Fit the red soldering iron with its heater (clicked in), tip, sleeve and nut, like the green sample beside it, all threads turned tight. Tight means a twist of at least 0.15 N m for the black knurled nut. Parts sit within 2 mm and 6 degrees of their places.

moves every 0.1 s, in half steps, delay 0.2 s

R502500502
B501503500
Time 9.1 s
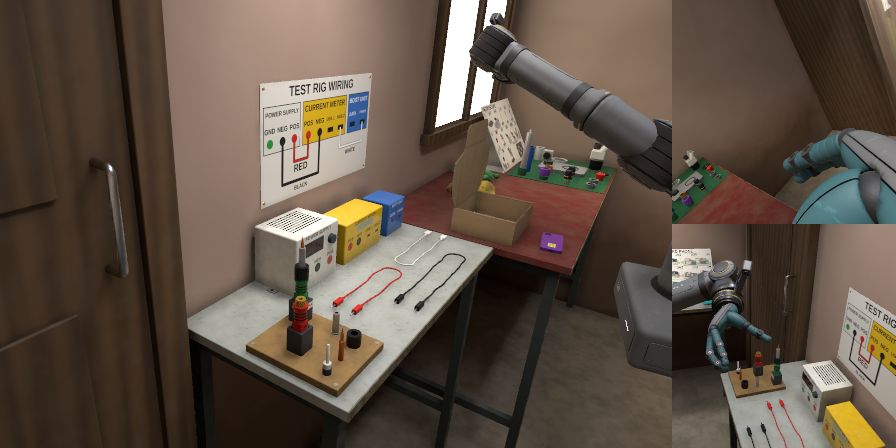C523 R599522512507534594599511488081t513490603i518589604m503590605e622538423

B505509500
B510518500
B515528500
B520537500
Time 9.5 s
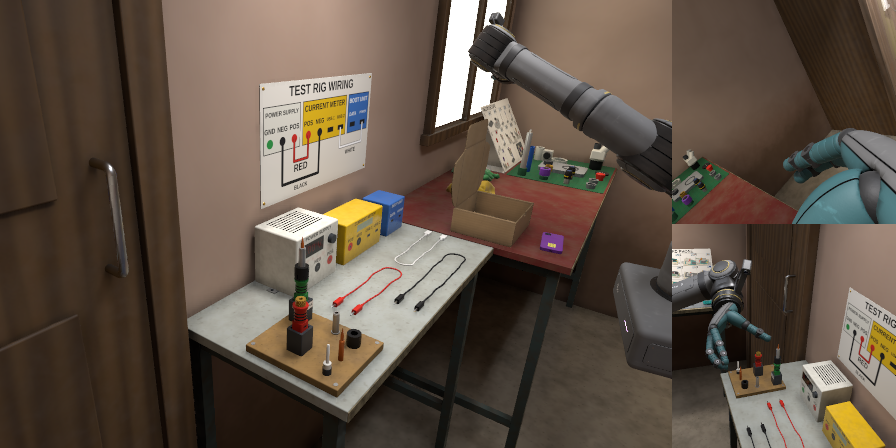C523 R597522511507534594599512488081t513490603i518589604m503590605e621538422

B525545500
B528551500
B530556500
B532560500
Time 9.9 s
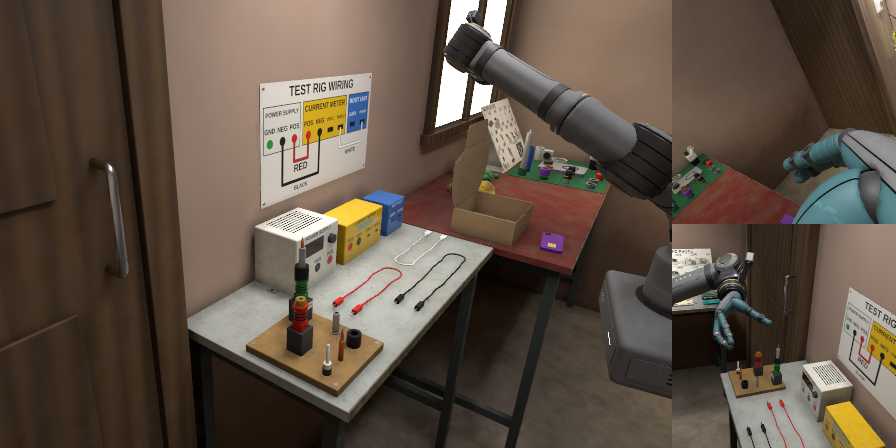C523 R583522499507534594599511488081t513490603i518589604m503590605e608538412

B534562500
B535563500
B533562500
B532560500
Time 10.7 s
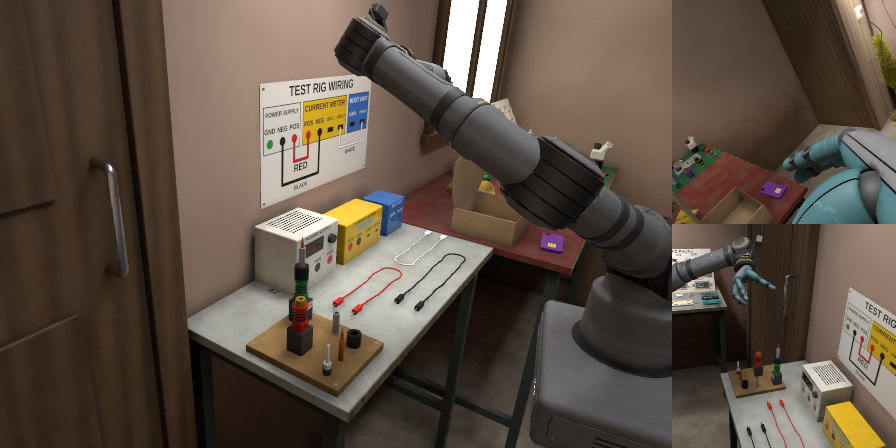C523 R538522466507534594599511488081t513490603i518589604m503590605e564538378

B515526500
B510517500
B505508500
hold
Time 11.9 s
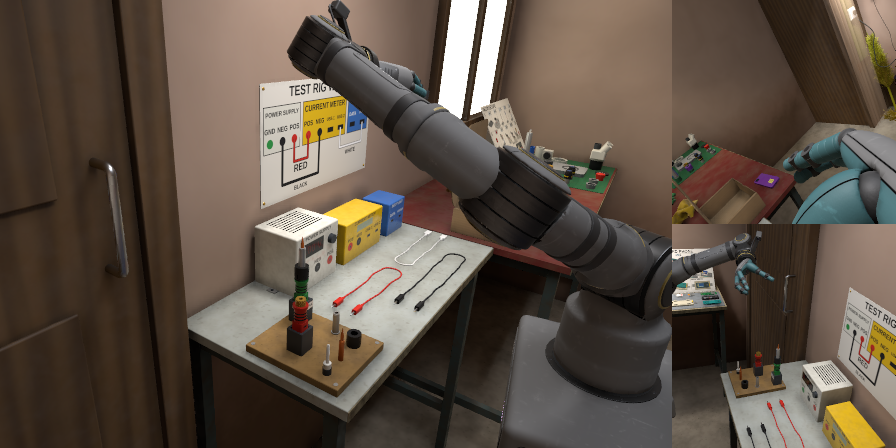C523 R525524456507534594599511488081t513490603i518589604m503590605e549539365

R503558496e497556504
R503552496e497554505
R503536496e496542511
hold
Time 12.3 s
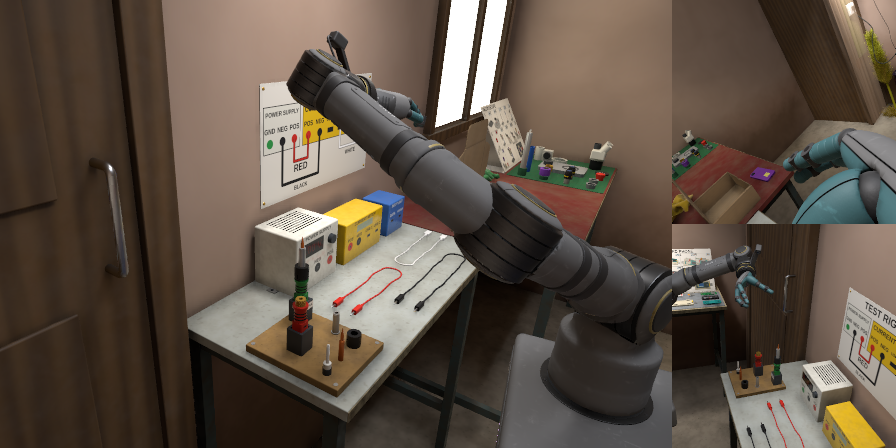C523 R525534456507534594599511488081t513490603i518589604m503590605e549548365

hold
hold
hold
hold
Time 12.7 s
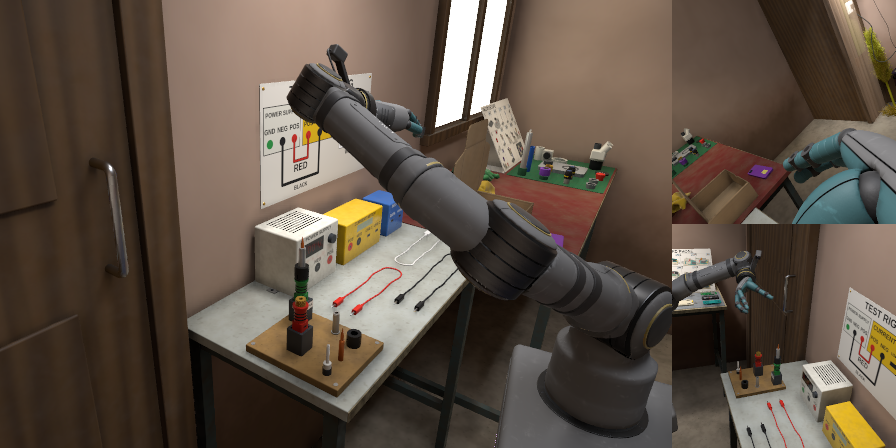C523 R525537456507534594599511488081t513490603i518589604m503590605e549553365

hold
Ri499500500m500492500
Ri497500500m500471494
Ri496500500m501454476
Ri496500500m502459464
Rm503477468
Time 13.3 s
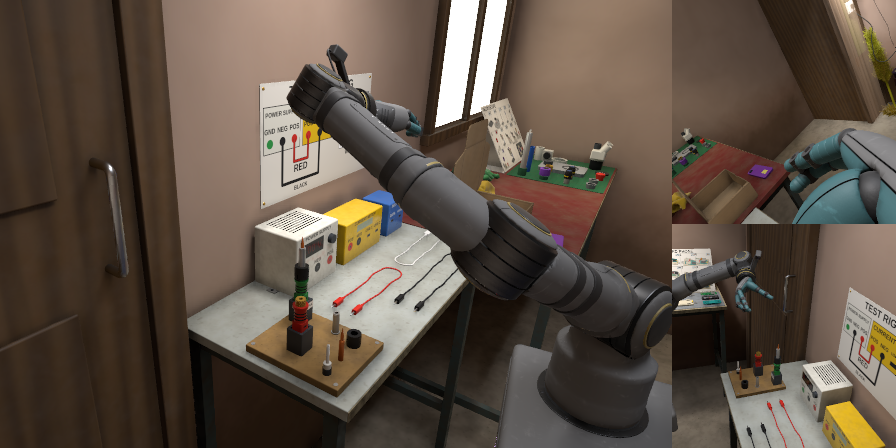C523 R525537456507534594599511488077t513490603i516589604m503569602e549553365

hold
Rm500498493
Rm500500495
R499502496t500503501i500496501
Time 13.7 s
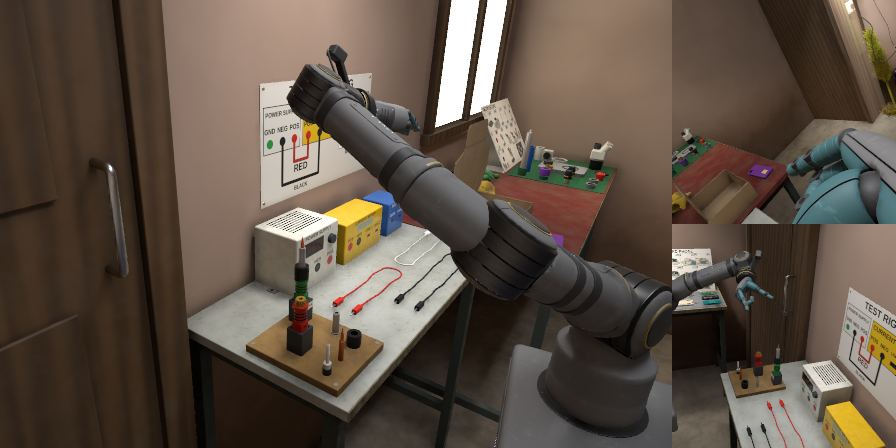C523 R525537456507534594599511488060t513490603i513588604m505537567e549553365

R494512491496496497500t500509501i500490501
R485524483493490496500t500511501i500488500
R473540472487484493500t500512500i500491499
R464554466483478492500t500511500i500491500
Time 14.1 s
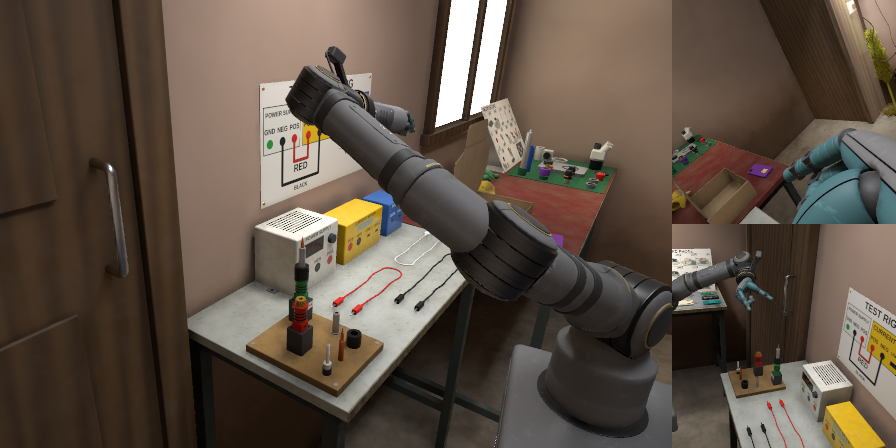C523 R524539455506535593599510489050t513495605i513579606m505537563e549554365

R452568457480472490500t500512500i500488500
R449576453476470487500t500513500i500488500
R448582446474468486500t500510500i500489500
R452582445474466486500t500509500i500492500
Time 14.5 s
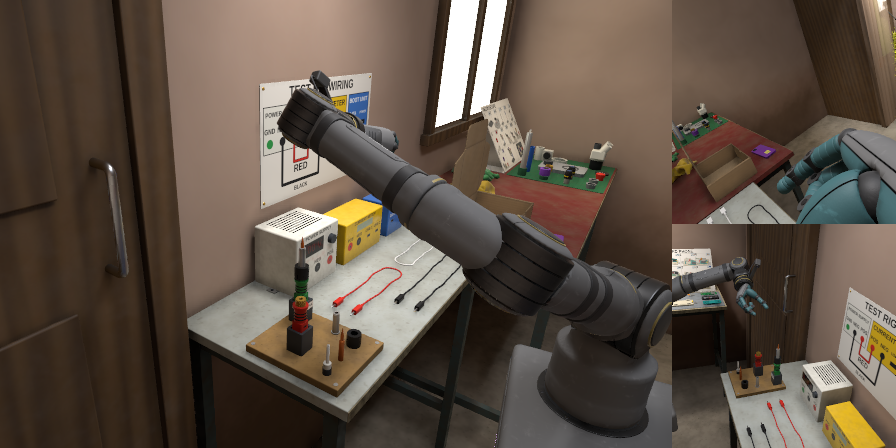C523 R517549449495545589600505503029t513510605i513566606m505537563e551555360

R459582440474466486500t500509500
R466582436474466486500t500500499i500496499
R475584432474468486500t500508498i501489497m500500498
R484584429472468486500t500503500i500498500m500499500
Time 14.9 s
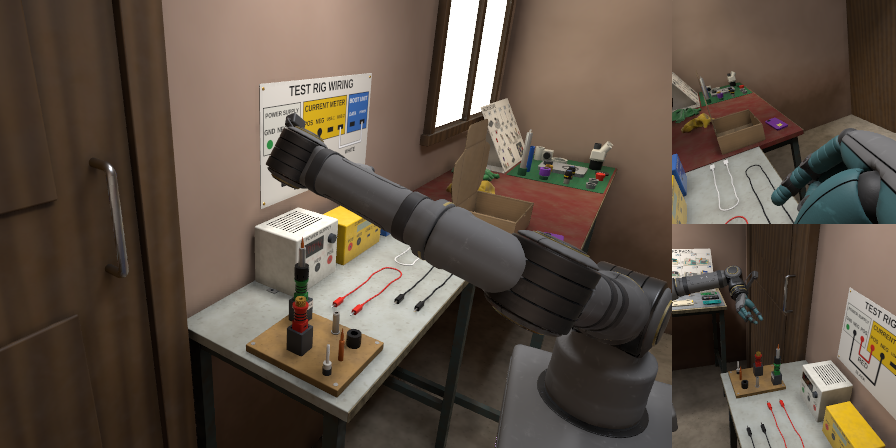C523 R507565439483559579597498523013t513521605i513557605m505537563e555556353

R493582427472466486500m500500501e543484468
R497582424472466486500t500501500i500501500m500500501e547480471
R502584421474466486500t501512496i502488496m500500498
R503586425474468486500t500501500i499500500m499500500
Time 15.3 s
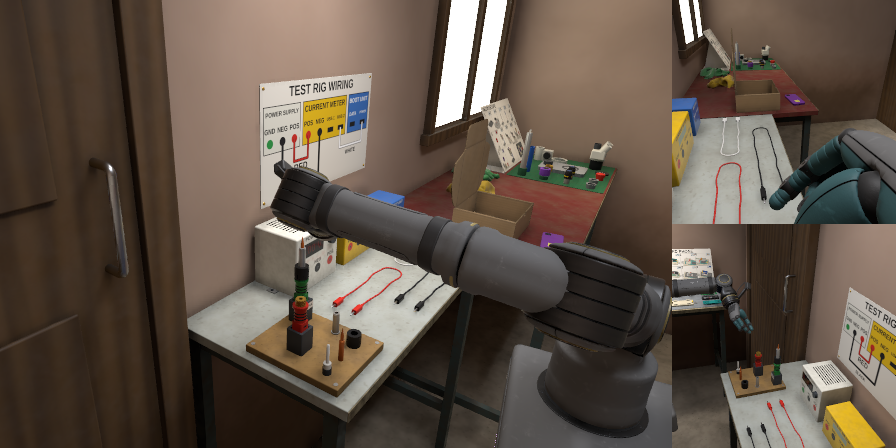C523 R504580426473573563590495544008t513524604i513553605m505536562e562555346

R504590440474468486500t500507499i500495499m500500499
R503590458474470486500t499495502i498508502m500500501
R503586476478472487500
R502574488482478490500
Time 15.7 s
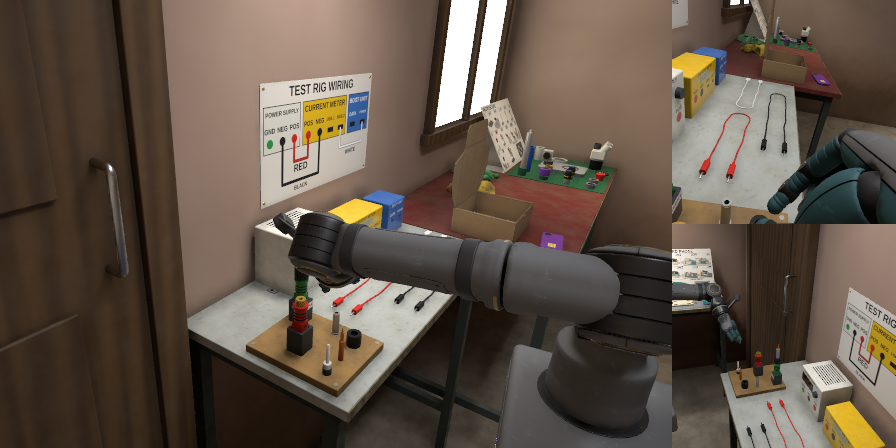C523 R504597414469584544578496562000t513530603i514548604m505536562e570553341

R503556496487482493500i500502501
R502536498491488496500
R500518498t500499500
R500506498
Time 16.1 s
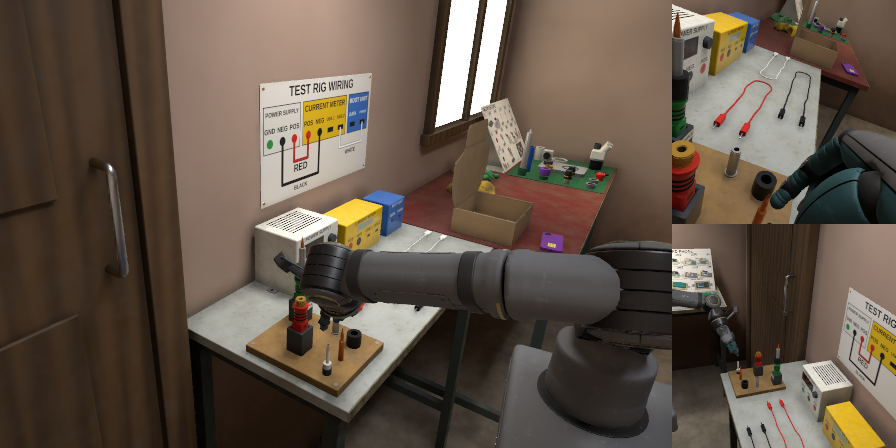C523 R504610412469590530569499573007t512525604i513554605m505536562e571552341

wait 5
R501500496
hold
hold
hold
R502510498
R502524500
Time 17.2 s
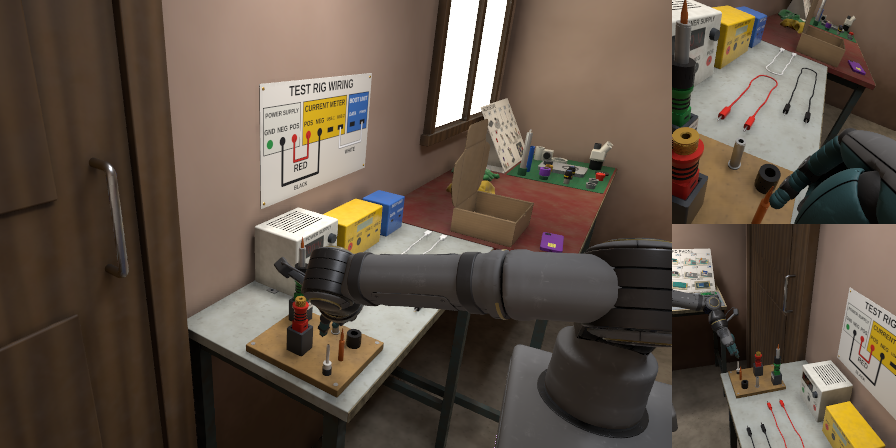C523 R504611411469591528568500574008t512525604i513554606m505536562e571551341

R502540500
R502550500e481516502
R502554498e481516502
R500554498
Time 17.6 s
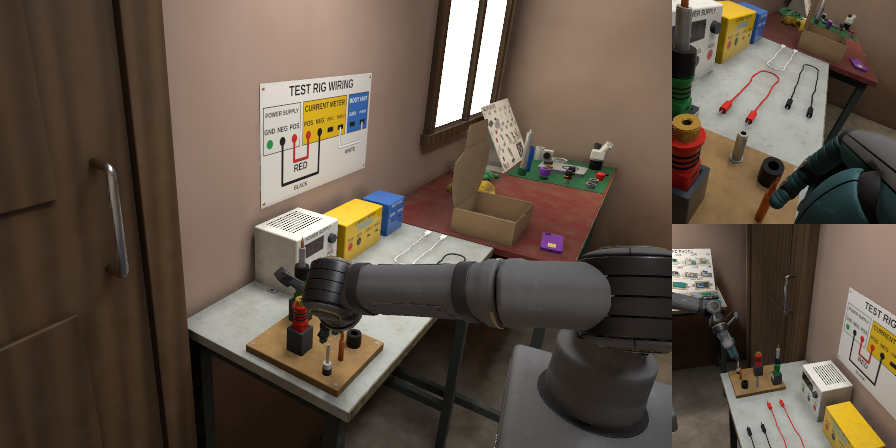C523 R504616412469591529568500574008t512525604i513554606m505536562e570553341

R500544498
R500532498
R503518496
hold
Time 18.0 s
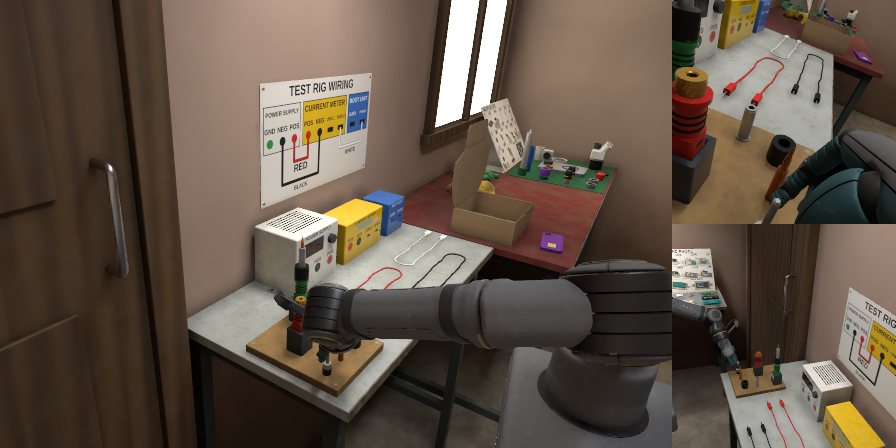C523 R504625412469591529568500574008t512525604i513554606m505536562e567556340

hold
hold
Rt500503500i500496500
R500498498t500505500i500494500
Ri500494500
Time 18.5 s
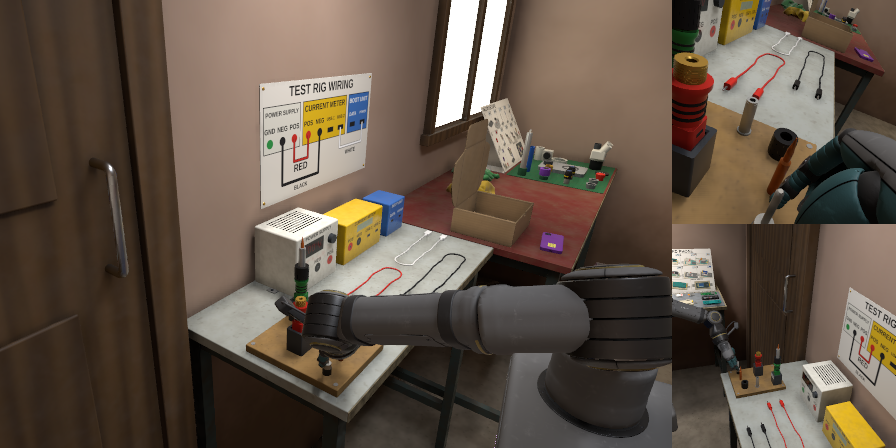C523 R504627412469591528568500574008t512525604i513554606m505536562e567557340

Rt500504500
R500500498i501496499
Rt501503499i501495498m500500498
Rt501500500i500499500m500501500
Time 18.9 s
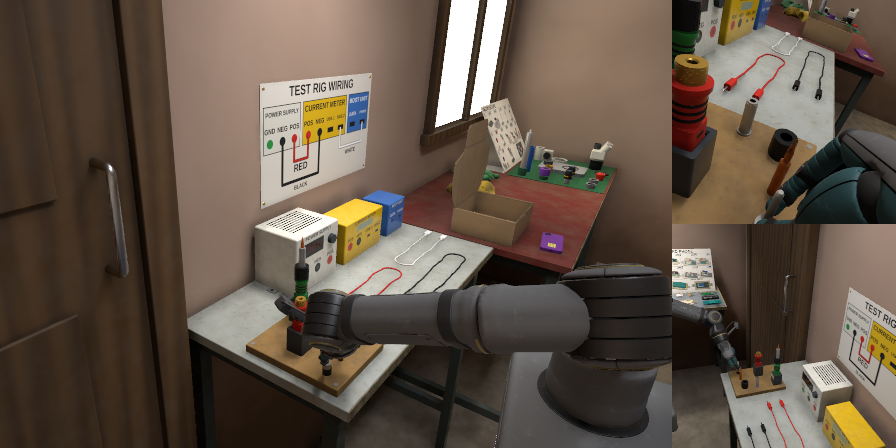C523 R504627412469591528568500574000t513530604i513548606m505536562e567557340

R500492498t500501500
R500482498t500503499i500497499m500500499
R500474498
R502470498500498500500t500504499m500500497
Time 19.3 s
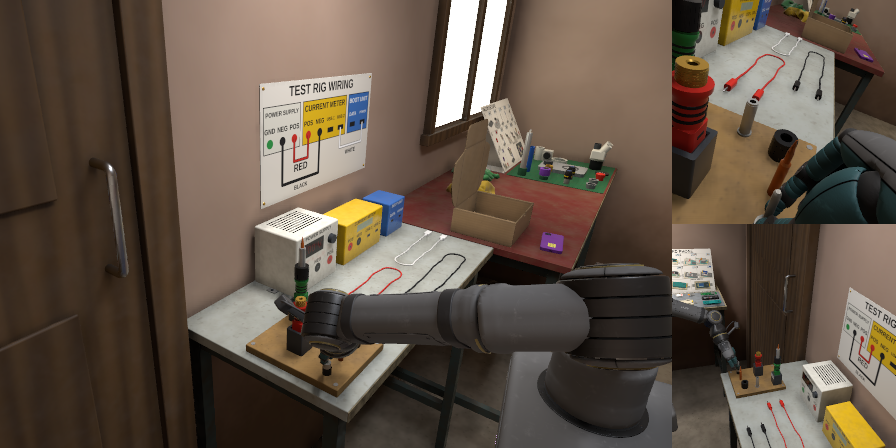C523 R504626412469591528568500574000t513530604i513547606m505537562e567557340

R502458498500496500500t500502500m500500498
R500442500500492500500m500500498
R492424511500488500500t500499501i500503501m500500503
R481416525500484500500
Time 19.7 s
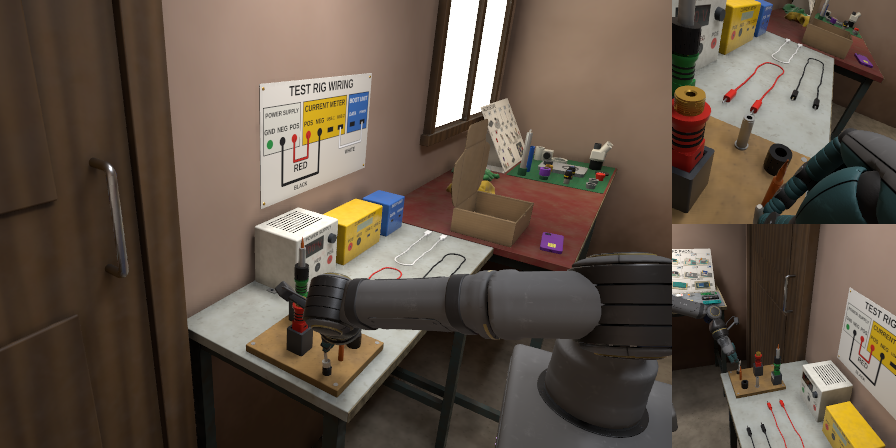C523 R504620412469591528566500575000t513533604i514544604m505537559e569554340

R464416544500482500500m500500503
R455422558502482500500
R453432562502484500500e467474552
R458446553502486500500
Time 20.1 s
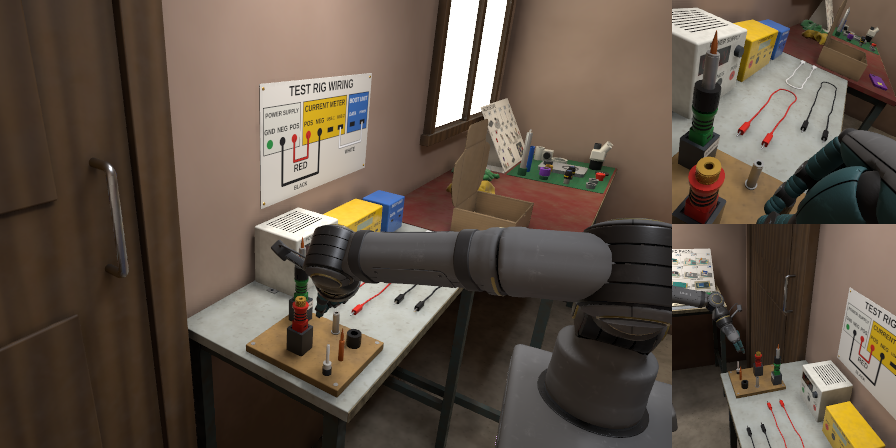C523 R500605417466591524559500581000t513532605i514546605m505537562e570548344

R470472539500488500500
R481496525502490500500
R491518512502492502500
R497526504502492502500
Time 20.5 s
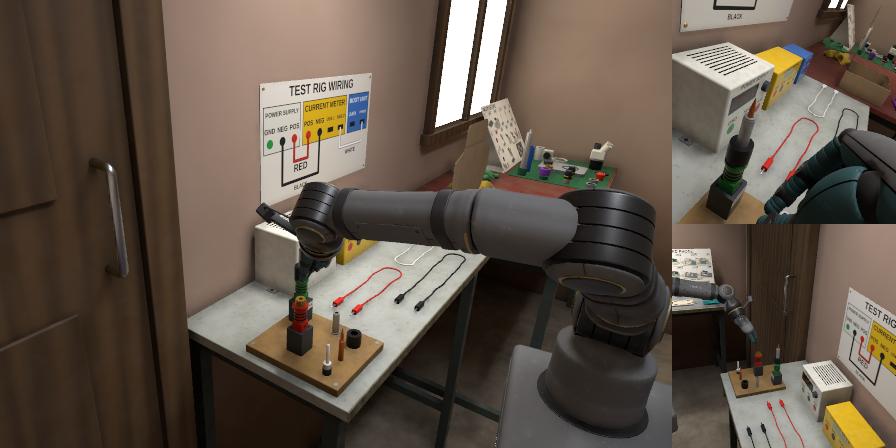C523 R493596427465591521552500586000t513532605i514546605m505537562e565544352

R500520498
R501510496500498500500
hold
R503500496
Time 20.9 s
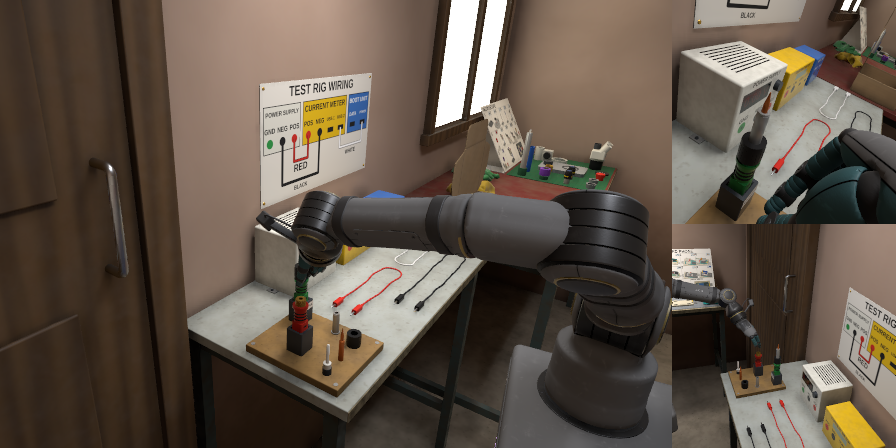C523 R492600428463591520548500588000t513532605i514546605m505537562e564545352

hold
R503500496t500497500i499503500
R508506489500504500500t500492500i499507500
R517514479500508500500i499507500
R528524463500512500500t500495500
R537534450500516500500
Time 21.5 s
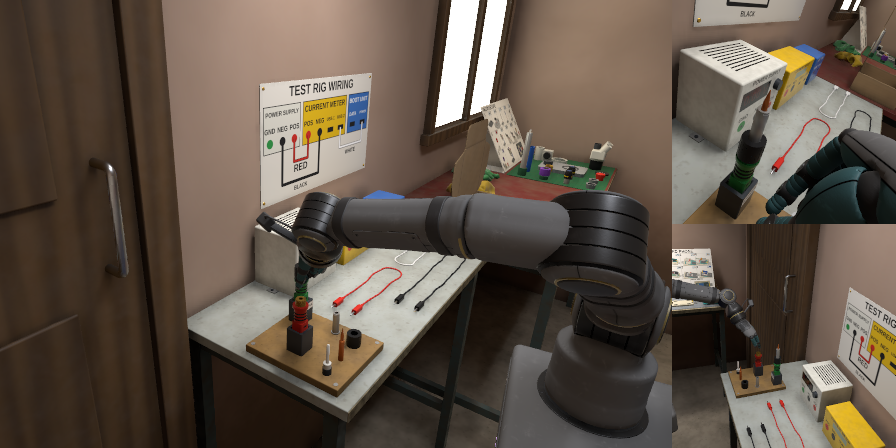C523 R492601428464591520549500587001t513530605i513549605m505537562e564545352

R543542439500522500500
R546544436500524500500
R542542445500522500500
R533540458500518498500
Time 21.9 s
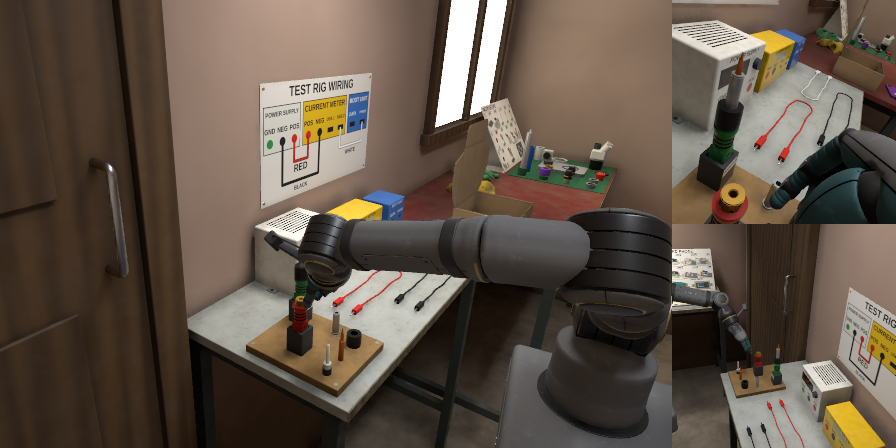C523 R498606420465591524557500582008t513525605i513554605m505537562e568548346

R519536475500514498500
R509530488500510500500
R503520495
R501508496500502500500
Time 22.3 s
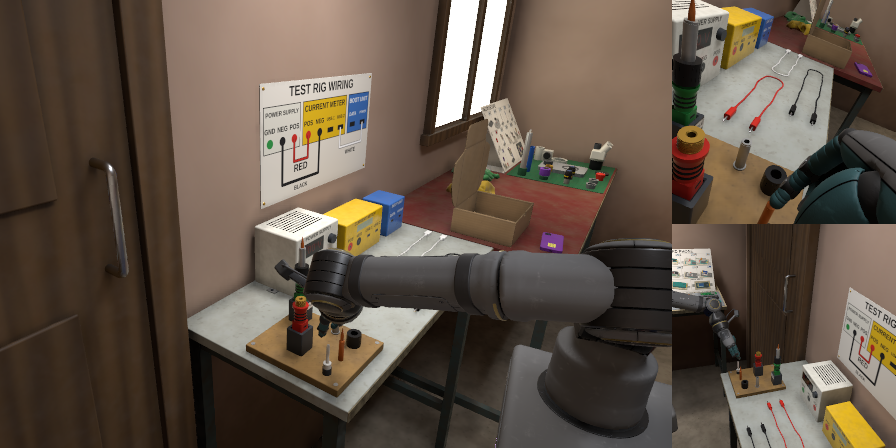C523 R504614412469591528566500575008t513525605i513554605m505537562e570552341

hold
hold
hold
R500512498
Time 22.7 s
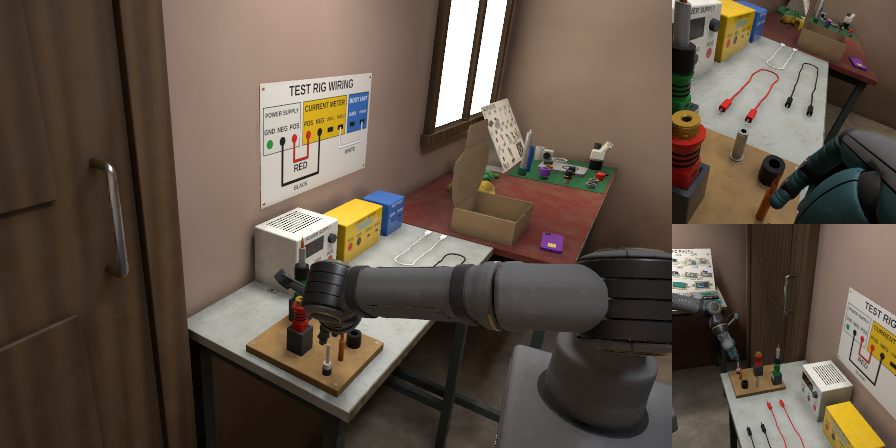C523 R504616412469591529568500573008t513525605i513554605m505537562e569553341

R500526498
R500542498e485510505
R500548498e483512505
R502544498e483514503
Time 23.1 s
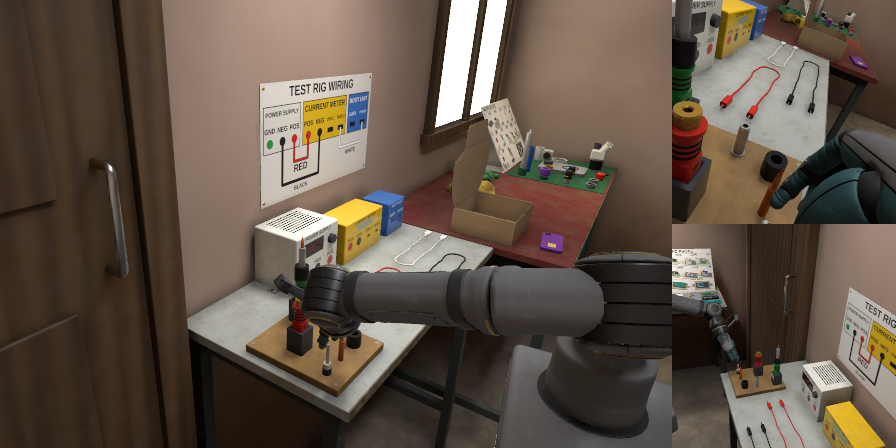C523 R504619412470591529568500573008t513525605i513554605m505537562e569554340

R502534498
R502518498
hold
hold
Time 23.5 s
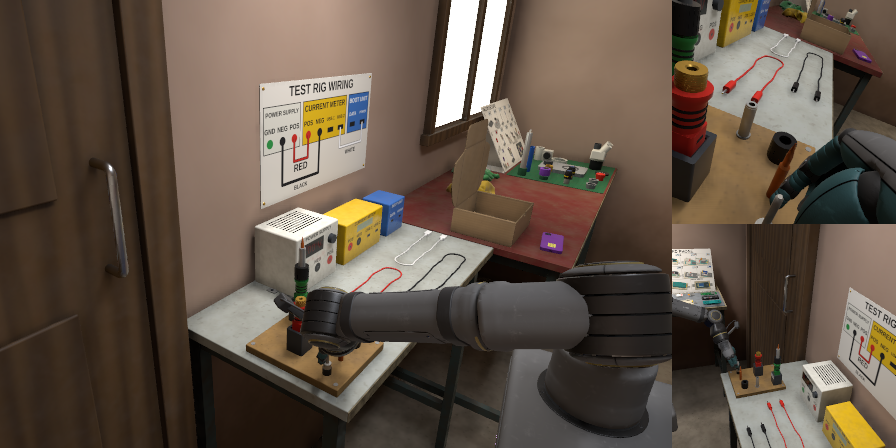C523 R504626412469591529568500573008t513525605i513554605m505537562e567557340

hold
Rt500506500i500495500
R501500496
Rt500506500i501494500
Rt500503499i500496499
Rt500504499i501496499m500500498
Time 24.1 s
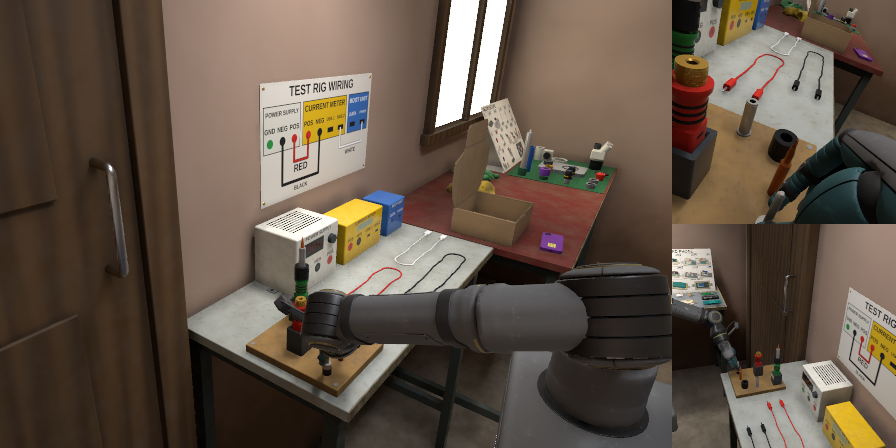C523 R504627412469591529568500573003t513529605i513551606m505537562e567557340

Rt500502499i500498499m500499500
Rt500503499i500497499m500500499
Rm500500498
hold
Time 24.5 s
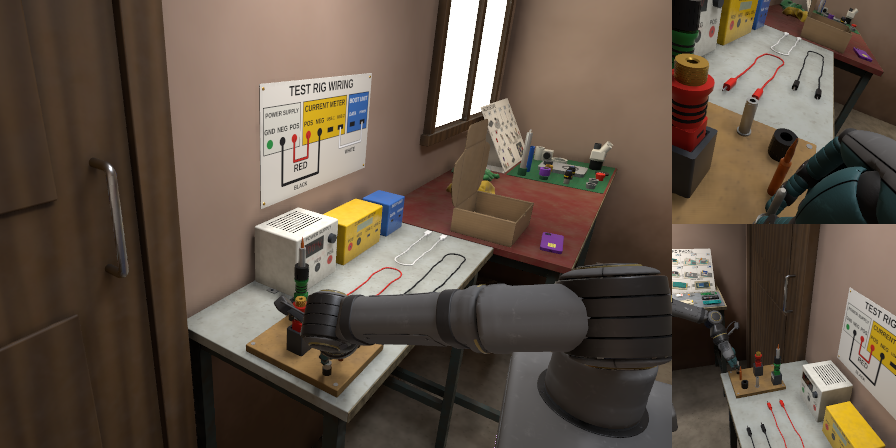C523 R504627412469591529568500573000t513531604i514547605m505537561e567557340

Rm500500498
Rm500500498
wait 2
R500490498
R500482498
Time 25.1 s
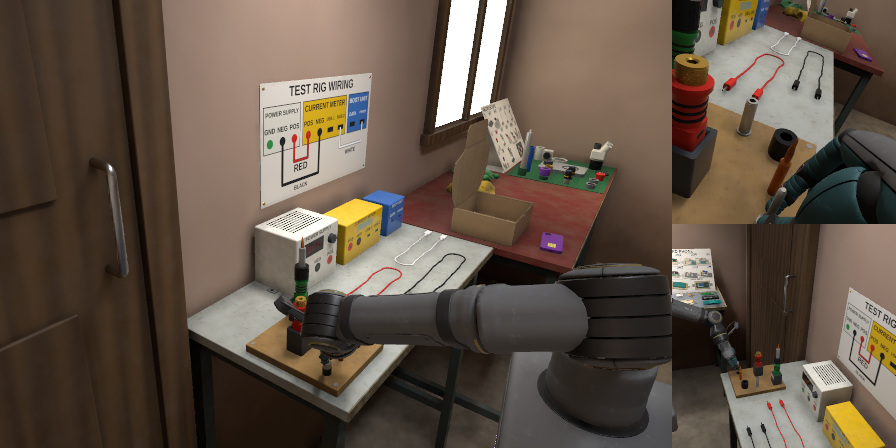C523 R504627412469591529568500573000t513532604i514547605m505537558e567557340

R501474496
R501470496500496500500
R500454498500492500500
R500438502500484500500
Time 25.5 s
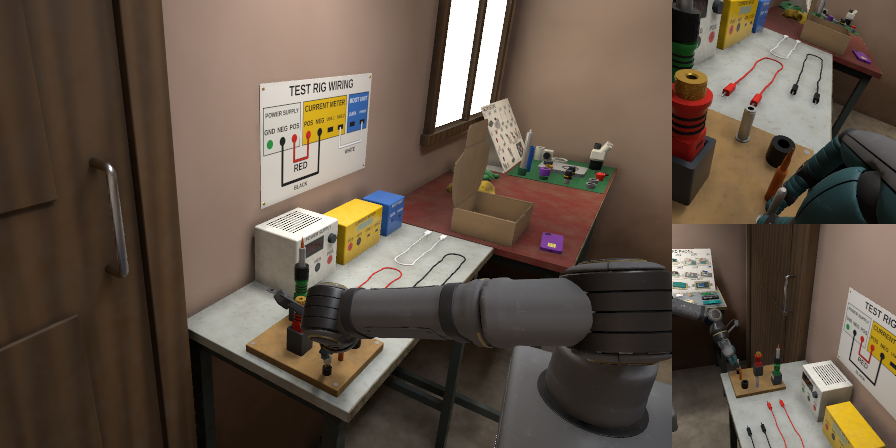C523 R504623412469591529568500573000t513532604i514547605m505537558e567556340

R491422514500478500500
R478414528500472500500
R464414548500470500500
R453420562502468500500
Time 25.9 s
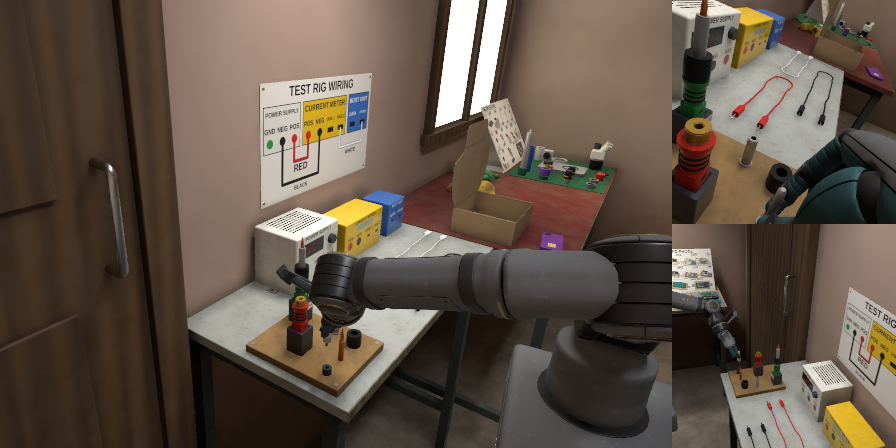C523 R503612413467591525560500580000t513532604i514547605m505537558e571550341

R453434562502472500500
R461450551502476500500
R474474536502482500500
R483498521502484502500
